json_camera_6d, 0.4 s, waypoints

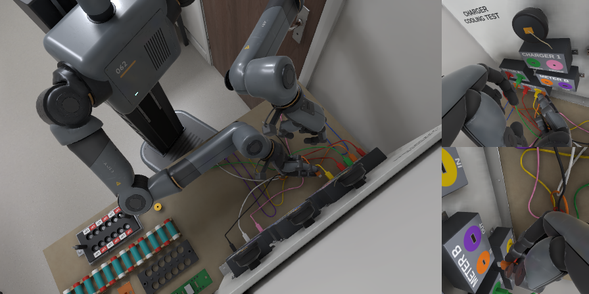R 267 69 765, 98 15 -11, 5 36 93, 1, tips 16 36 123, 24 54 125, 6 54 125, -14 43 56. L 190 -21 647, -3 42 91, -100 -9 1, 13, tips 17 -26 107, 26 -67 109, 6 -44 74, -13 -40 67. Base. Camera 911, -8 -33 -94
{"right": {"position": [0.267, 0.069, 0.765], "rotation": [-0.178, 0.920, -0.350, 0.047, 0.363, 0.931], "gripper": 0.001, "thumb": [0.016, 0.036, 0.123], "index": [0.024, 0.054, 0.125], "middle": [0.006, 0.054, 0.125], "ring": [-0.014, 0.043, 0.056]}, "left": {"position": [0.190, -0.021, 0.647], "rotation": [-0.082, 0.903, -0.422, -0.996, -0.087, 0.007], "gripper": 0.013, "thumb": [0.017, -0.026, 0.107], "index": [0.026, -0.067, 0.109], "middle": [0.006, -0.044, 0.074], "ring": [-0.013, -0.040, 0.067]}, "base": [0.000, 0.000, 0.000]}

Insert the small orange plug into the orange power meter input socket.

{"right": {"position": [0.274, 0.074, 0.763], "rotation": [-0.175, 0.922, -0.345, 0.048, 0.358, 0.933], "gripper": 0.000, "thumb": [0.023, 0.077, 0.100], "index": [0.022, 0.029, 0.113], "middle": [0.006, 0.033, 0.112], "ring": [-0.013, 0.043, 0.056]}, "left": {"position": [0.189, -0.021, 0.648], "rotation": [-0.080, 0.903, -0.423, -0.996, -0.085, 0.006], "gripper": 0.013, "thumb": [0.017, -0.026, 0.107], "index": [0.026, -0.067, 0.109], "middle": [0.006, -0.044, 0.074], "ring": [-0.013, -0.041, 0.067]}, "base": [0.000, 0.000, 0.000]}
